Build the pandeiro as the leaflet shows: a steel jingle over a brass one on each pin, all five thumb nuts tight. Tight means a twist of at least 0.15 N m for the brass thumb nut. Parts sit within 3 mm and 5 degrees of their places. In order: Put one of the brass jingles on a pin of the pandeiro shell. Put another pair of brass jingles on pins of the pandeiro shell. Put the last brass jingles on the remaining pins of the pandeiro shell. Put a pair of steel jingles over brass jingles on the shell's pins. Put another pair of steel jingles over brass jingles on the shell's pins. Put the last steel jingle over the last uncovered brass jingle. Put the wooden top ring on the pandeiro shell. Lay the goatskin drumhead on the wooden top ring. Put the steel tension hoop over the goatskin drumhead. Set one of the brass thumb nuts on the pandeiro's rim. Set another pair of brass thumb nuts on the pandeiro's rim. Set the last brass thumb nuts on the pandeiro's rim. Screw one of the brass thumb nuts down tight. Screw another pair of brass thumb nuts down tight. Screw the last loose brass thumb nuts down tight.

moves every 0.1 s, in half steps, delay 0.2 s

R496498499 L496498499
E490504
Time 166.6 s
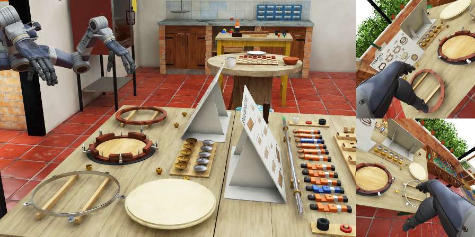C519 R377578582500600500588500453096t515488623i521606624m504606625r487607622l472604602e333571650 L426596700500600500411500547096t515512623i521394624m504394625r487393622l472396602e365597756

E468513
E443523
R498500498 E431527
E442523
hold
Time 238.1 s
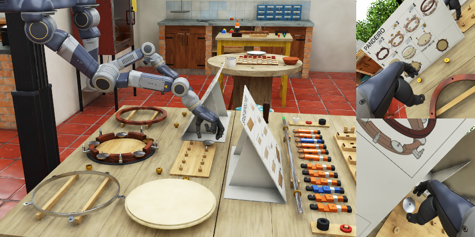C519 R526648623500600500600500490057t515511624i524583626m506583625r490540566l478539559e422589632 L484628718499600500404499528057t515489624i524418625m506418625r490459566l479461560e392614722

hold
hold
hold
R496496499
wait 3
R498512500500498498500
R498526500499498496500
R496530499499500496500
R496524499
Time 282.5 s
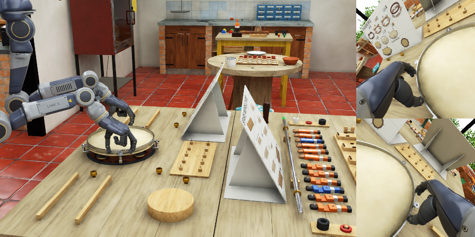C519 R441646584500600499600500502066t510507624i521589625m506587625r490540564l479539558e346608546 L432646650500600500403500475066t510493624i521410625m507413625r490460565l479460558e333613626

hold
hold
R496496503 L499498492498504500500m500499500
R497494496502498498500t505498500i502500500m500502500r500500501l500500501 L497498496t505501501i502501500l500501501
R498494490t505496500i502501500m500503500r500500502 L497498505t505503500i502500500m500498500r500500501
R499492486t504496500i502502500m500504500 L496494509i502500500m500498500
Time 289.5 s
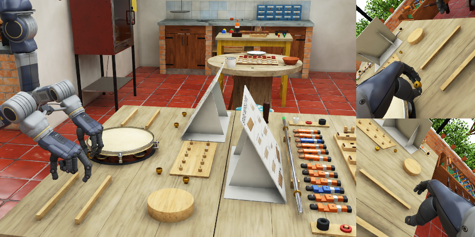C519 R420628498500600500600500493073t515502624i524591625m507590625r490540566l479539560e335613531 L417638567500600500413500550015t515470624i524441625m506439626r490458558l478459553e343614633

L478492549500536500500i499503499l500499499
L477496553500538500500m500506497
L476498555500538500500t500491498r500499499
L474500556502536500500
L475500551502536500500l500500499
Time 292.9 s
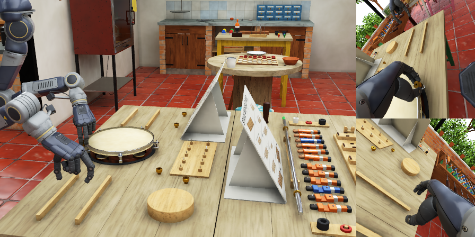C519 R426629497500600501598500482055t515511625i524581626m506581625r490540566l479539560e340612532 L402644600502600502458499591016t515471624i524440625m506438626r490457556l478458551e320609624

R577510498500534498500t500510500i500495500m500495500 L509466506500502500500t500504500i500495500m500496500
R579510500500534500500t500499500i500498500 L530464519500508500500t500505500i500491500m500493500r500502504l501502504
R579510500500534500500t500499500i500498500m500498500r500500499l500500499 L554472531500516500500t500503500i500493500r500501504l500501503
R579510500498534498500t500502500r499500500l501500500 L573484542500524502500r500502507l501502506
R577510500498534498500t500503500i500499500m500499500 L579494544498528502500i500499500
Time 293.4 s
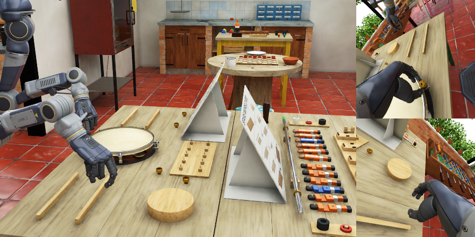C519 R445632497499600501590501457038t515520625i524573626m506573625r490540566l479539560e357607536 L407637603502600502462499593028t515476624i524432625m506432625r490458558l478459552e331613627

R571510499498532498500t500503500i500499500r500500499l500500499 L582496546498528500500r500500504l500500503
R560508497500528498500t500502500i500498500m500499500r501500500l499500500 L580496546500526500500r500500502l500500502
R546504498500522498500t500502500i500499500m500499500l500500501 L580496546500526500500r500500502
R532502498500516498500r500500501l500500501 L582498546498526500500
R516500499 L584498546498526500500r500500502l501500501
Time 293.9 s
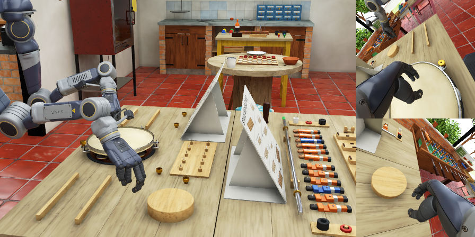C519 R465635497500600501574500433033t515522625i524570626m506570625r490540565l478539559e372597537 L430636615501600501487499599032t515476624i524430625m506430625r490459564l478460558e362612637

R504500499 L582498546500526500500
L573498542500524500500
L563498535500520500500l500500501
L550498527502516500500
L536498520502512498500
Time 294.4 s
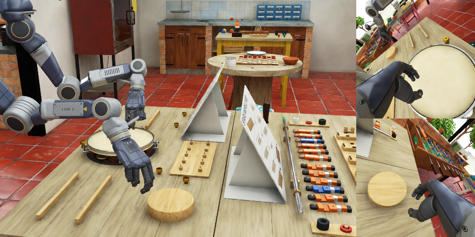C519 R468635497500600500571500429032t515523625i524570626m506570625r490540566l478539560e374595537 L452636627500600499511501599032t515476624i524430625m506430625r490459566l479461559e387599646

L518498509
hold
L496498499500500500500
hold
hold
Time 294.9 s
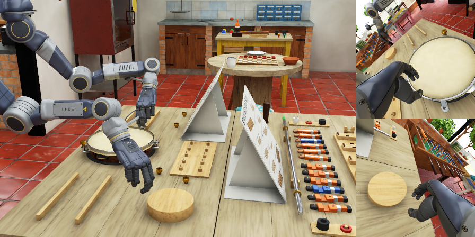C519 R468635497500600500571500429032t515523625i524570626m506570625r490540566l478539560e374595537 L458636631500600500518500598032t515476624i524430625m506430625r490459566l479461560e393594648

hold
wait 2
R495498497e505494505
hold
L498500498
hold
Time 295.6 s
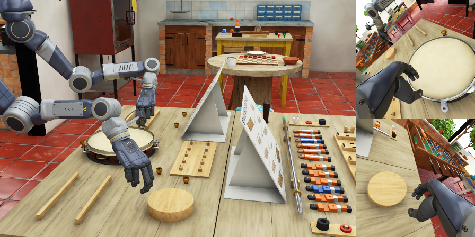C519 R468635496501600500571500429032t515523625i524570626m506570625r490540566l478539560e374595538 L458636631500600500518500598032t515476624i524430625m506430625r490459566l479461560e393594648

hold
B501503500
B505511500
L498498500 B510523500
B515535500
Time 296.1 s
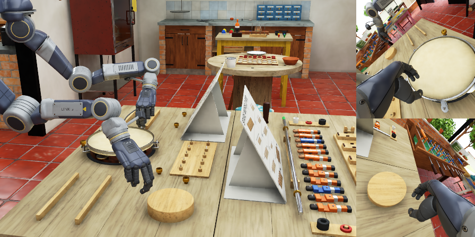C519 R468635497501600500571500429032t515523625i524570626m506570625r490540566l478539560e375595539 L459636631500600500518500598032t515476624i524430625m506430625r490459566l479461560e394594649

B519544500
B522551500
B524556500
B525558499
B524556499
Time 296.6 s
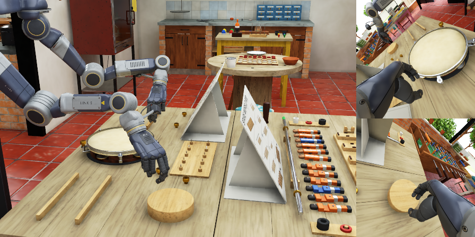C519 R482635517500600500571500429032t515523625i524570626m506570625r490540566l478539560e390595561 L473636652500600500518500598032t515476624i524430625m506430625r490459566l479461560e409594671

B522552500
B519545500
B516536500
B511526500
B506514500
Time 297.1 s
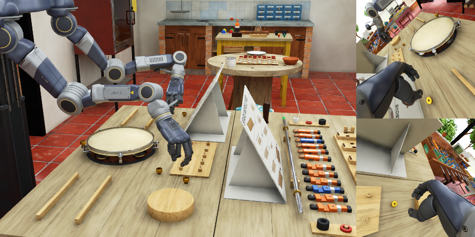C519 R499635543500600500571500429032t515523625i524570626m506570625r490540566l478539560e406595585 L490636677500600499518501598032t515476624i524430625m506430625r490459566l479461560e424594695

hold
hold
hold
hold
hold
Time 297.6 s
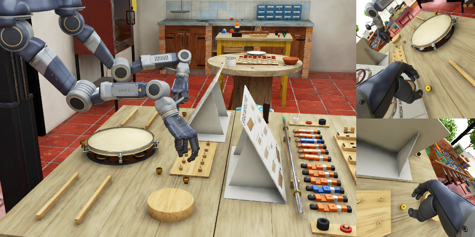C519 R501635546501600500571500429032t515523625i524570626m506570625r490540566l478539560e408595588 L492636681500600500518500598032t515476624i524430625m506430625r490459566l479461560e426594698

hold
hold
hold
hold
hold
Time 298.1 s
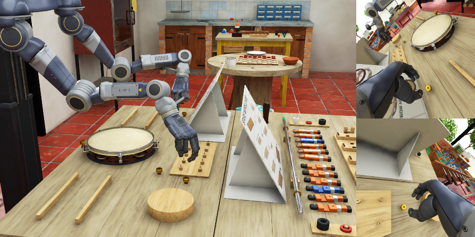C519 R502635547500600500571500429032t515523625i524570626m506570625r490540566l478539560e408595588 L493636682500600500518500598032t515476624i524430625m506430625r490459566l479461560e427594698

R498516498 L498514500
R498532498 L498532500
R498544498 L496542499
R497548496500502500500 L496544499
R495544497 L498540498
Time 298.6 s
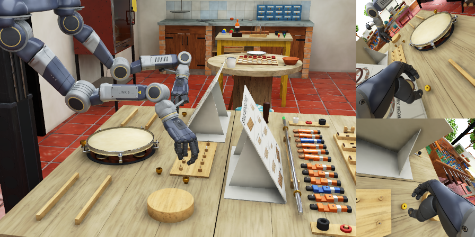C519 R502640547500600500571500429032t515523625i524570626m506570625r490540566l478539560e407596587 L492641682500600500518500598032t515476624i524430625m506430625r490459566l479461560e426594698

R496534499 L498530498
R498518498 L498514500
R498504498 L496504501
hold
hold
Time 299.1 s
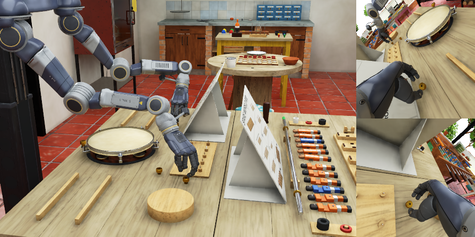C519 R502649546500600500570500429032t515523625i524570626m506570625r490540566l478539560e407596586 L492649681500600500518500598032t515476624i524430625m506430625r490459566l479461560e426594698

hold
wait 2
R498512500 L498512498
R498526500 L498524498
R498530498 L496528501
R498524498 L498524500
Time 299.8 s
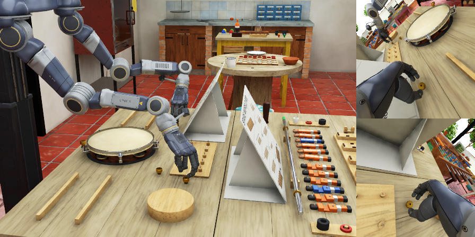C519 R502652546500600500570500429032t515523625i524570626m506570625r490540566l478539560e407596586 L492652682500600500518500598032t515476624i524430625m506430625r490459566l479461560e426594697

R498514498 L498514498
L498502498
hold
hold
hold
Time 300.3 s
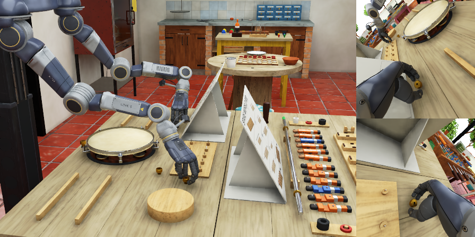C519 R502655546500600500570500429032t515523625i524570626m506570625r490540566l478539560e407597585 L492655682500600500518500598032t515476624i524430625m506430625r490459566l479461560e427594697

hold
Rt500509500i500491500m500491500 Lt500492500i500508500m501509500
Rt500513500i500487500m500488500 Lt500488500i500511500m501512500
Rt500508500i500493500m500494500 Lt500488500i500512500m500512500
Rt500506498i499497499m500498499r500500499l501500499 Lt501496499i499502499m500502499r500500499l500500499
Rt501510497i498496498m500498498r500500497l501500497 Lt501493497i499502498m499501497r500500497l500500498
Rt501510497m500496498 Lt502490496i499503498m500502497l501500497
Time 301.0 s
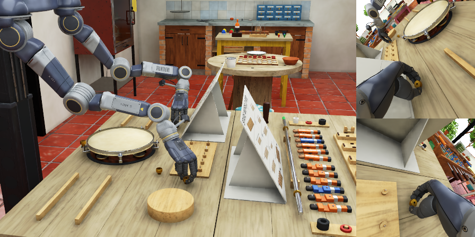C519 R502655546500600500570500429017t515531625i524562626m507562625r490540566l479539559e407597585 L492655682500600500518500598016t515470625i524438626m506439626r490459566l478461559e427594697

Rt501511497i499493498m499495498r500500497l501500497 Lt501491497r500500497
R498496500t501510497r500500497l501500497 L498496498t501491498i499506499m500504499r500500497l501499497
R496484501 L498484498r500500497
R496474499r500500497l500500498 L496472499r500500497l500500498
R492470499r500500497l500500498 L495466495r500500497l500500498
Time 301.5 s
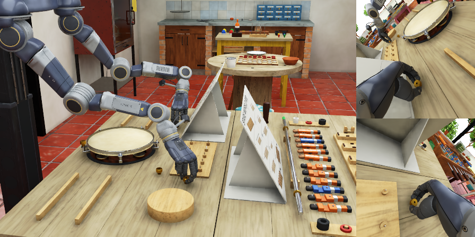C519 R502654546500600500570500429015t515532624i524562626m506562625r490540561l479539555e406597585 L492654681500600500518500598015t515468624i524437625m506439625r490459561l479460555e426594697

R491466504 L494464489502498500500
R485458509r500501498l500501498 L492456481r500499497l500499498
R476450511 L490446469500496500500
R457446520 L484442448498494500500
R440446529r499501499l500501499 L476448427500492500500t500491497r500499499l500499498
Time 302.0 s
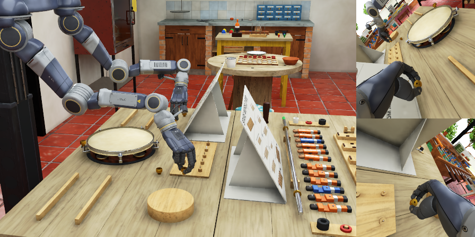C519 R499644548500600500570500429015t515532624i524562626m506562625r491540558l479540552e404598588 L491643678500600501516499599015t515468624i524437626m506439625r490459558l479459552e424596696

R426462538 L473466409500492500500
R415482544500500502500 L471486400500494500500
R409494547r500501499l500501499 L470496396500494500500r499499499
R409498547 L472498395500492500500
R407500548 L473500397498492500500
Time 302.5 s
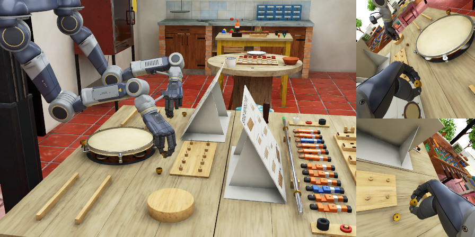C519 R477636560501600500570499429015t515532624i524562626m506562625r490542556l478542551e386608591 L484636651500600501509499600015t514468624i524437625m506439625r490458556l478458551e418602687

R407502548 L471500398498492500500
R409502549 L471500398500492500500
R411502547 L471500398500494498500
R417506544 L472502405498496498500
R424510541 L476506415498496500500
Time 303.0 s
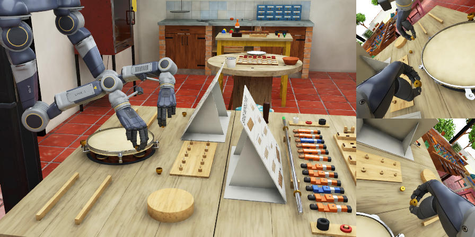C519 R455636572501600500570499429015t515532624i524562626m506562625r490542556l478542551e363613583 L477636625500600501503499600015t514468624i524437625m506439625r490457556l478458551e414605679

R441512531 L482512434
R457512522 L487512454
R478510514 L492506477
R493504505 L497502494500500498500
L498500502
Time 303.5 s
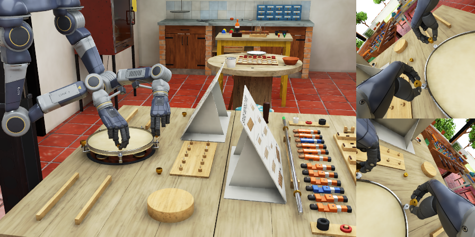C519 R441638579500600500570500429015t515532624i524562626m506562625r490542556l478542551e352613573 L473639609500600500501500600015t514468624i524437625m506439625r490457556l478458551e414605674

Rt500510498m501496499r500501500
hold
hold
hold
hold
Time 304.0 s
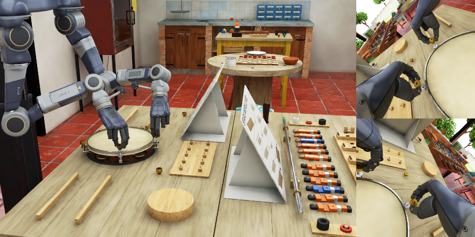C519 R441638579500600500570500429015t514532625i524562626m507562625r490543556l478542551e352613573 L473639609500600500501500600015t514468624i524437625m506439625r490457556l478458551e413605674

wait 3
R498500502 L498498502
Lt502492498i499507498m500503500
R498498502
hold
hold
R498506502 L500502502501500504500
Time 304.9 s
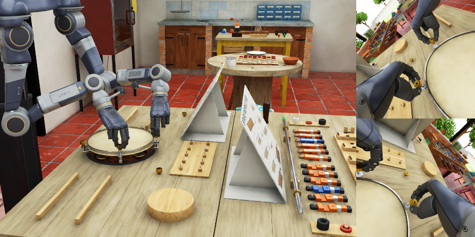C519 R441639579500600500570500429015t514532625i524562626m507562625r490543556l478542551e352613574 L473639610500600500501500600015t515468624i524438625m506439626r490457556l478458551e413605674

R498512502498500502500 L503506504501500506500
R498514502 L503508504501500506500
R498512502 L500510502
R498516500t502510497 L498508500500500502500
R498516500 L498510500
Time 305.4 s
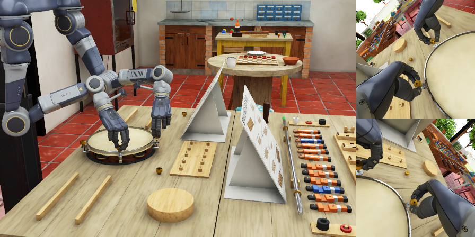C519 R442641580499600500570501429015t514532625i524562626m507562625r490543556l478542551e352613573 L474640610496600501501499600015t515468624i524438625m506439626r490457556l478458551e415604674

R496508501 L498510500
L498510502
L498508502
hold
hold
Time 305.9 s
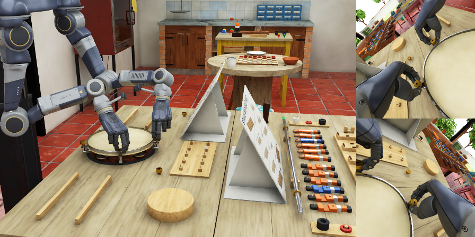C519 R441644580499600500570501429015t515532625i524562626m507562625r490543556l478542551e351613573 L474643610496600501501499600015t515468624i524438625m506439626r490457556l478458551e415604674

Rt501508498i499495499m499497499 Lt500493499i499505499m500502499
Rt500503500i500498500m500499500 Lt500498500i500502500m500501500
Rt500499500i500501500m500501500 Lt500501500i500499500m500499500
R500498500t500498500i500502500m501502500 L498496502500498500500t500502500i500498500m500498500
R502482500500498500500t500497500i500503500m500503500 L499480508500496500500t500503500i500497500m500496500
R508466497500492500500t500496500i500504500m500505500 L503462518500490500500t500504500i500496500m500496500
R523464492502470500500t500493500i500506500m500506500r500499502l500498504 L510462545502470500500t500505500i499495499m500492499r500500503l500502504
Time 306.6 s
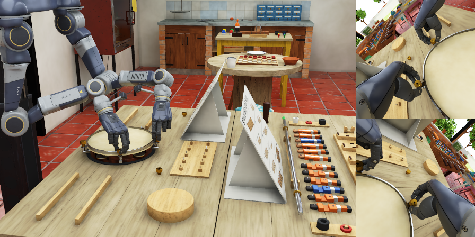C519 R442642580498600500571501429020t515529625i524564626m507564626r490543556l478542551e352613573 L474642611496600501500499600021t515471624i524434626m506436626r490457556l478458551e414604674

R538474485502446500500t500495499r500498506l500499503 L514474575502448500500m500494500r500501504l500501503
R547484479500432500500r500499504l501498506 L519486592502430500500t500503500i500498500m500497500r500502507l501502506
R553492478500426498500t501500500m499501500r500499503 L523494600504420499500l501501503
R554496476502422498500i499500499r500500502l500500503 L525498601504420499500r500500503l500500502
R553498476502422498500l500500502e567498544 L525500601504424499500r500500502l500500502
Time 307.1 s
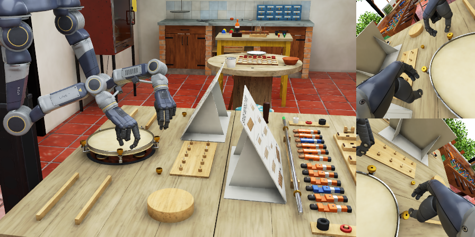C519 R452636575498600500596502471032t515523624i524570626m507570626r490541561l479539556e356614578 L479636631496600501450497587031t514476624i524430626m506430626r490459563l479461556e403610679

R554500476502422498500r500500502l500500502 L525500603504424499500r500500502
R555504480502420498500r500500502 L526500605506422499500
R553508476502426498500r500500502 L526498605506422499500r500500502l501500502
R551514476499436496500r500500502 L524498605504420499500r500501501
R547530479499460496500 L524498605504420499500
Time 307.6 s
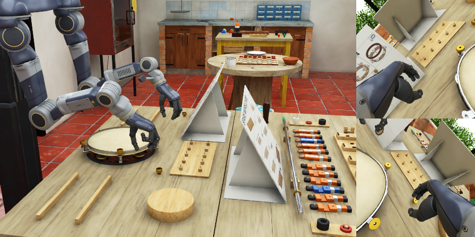C519 R469638568499600500589501546031t515524625i523570625m506570626r490541564l478539559e380610587 L487636662496600500403496524031t514476624i524430626m506430626r490459566l479461559e393612681

R541546480500484498500r500499501 L524500605506422499500
R530548486 L526500605506422499500
R521538490 L526498605504420499500
R509522496 L526498605504420499500
R502506498 L526500607504420499500
